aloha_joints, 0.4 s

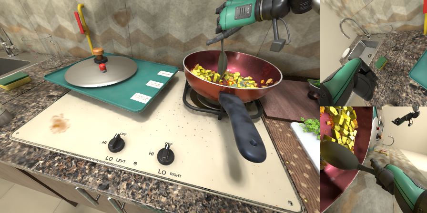R joints 118 47 -85 68 122 -43 -102, 772 -213 193, 88 4 -48, -3 100 1, 0, tips 63 97 78, 23 46 56, 5 45 53, -12 43 49, -29 44 64. L joints 108 55 -48 66 42 -103 36, 618 517 195, -2 0 -100, -71 -70 2, 0, tips 21 -44 81, 18 -48 124, 6 -44 74, -10 -40 66, -22 -38 60. Torso joints 129. Base. Head 0 24. Camera 219 0 303, 76 0 -65, 0 -100 0
[1.891, 0.957, -0.834, 1.156, 0.737, -1.802, 0.629, 0.00, 0.021, -0.044, 0.081, 0.018, -0.048, 0.124, 0.006, -0.044, 0.074, -0.010, -0.040, 0.066, -0.022, -0.038, 0.060, 2.057, 0.820, -1.481, 1.189, 2.123, -0.743, -1.783, 0.00, 0.063, 0.097, 0.078, 0.023, 0.046, 0.056, 0.005, 0.045, 0.053, -0.012, 0.043, 0.049, -0.029, 0.044, 0.064, 0.129, 0.000, 0.000, 0.000, 0.001, 0.420]

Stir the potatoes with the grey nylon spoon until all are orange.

[1.889, 0.957, -0.834, 1.157, 0.737, -1.801, 0.629, 0.00, 0.022, -0.045, 0.081, 0.017, -0.047, 0.124, 0.006, -0.044, 0.074, -0.010, -0.040, 0.066, -0.022, -0.038, 0.060, 2.121, 0.782, -1.573, 1.326, 1.997, -0.629, -1.556, 0.00, 0.064, 0.095, 0.080, 0.023, 0.048, 0.056, 0.005, 0.046, 0.053, -0.013, 0.044, 0.047, -0.029, 0.045, 0.063, 0.129, 0.000, 0.000, 0.000, 0.000, 0.420]
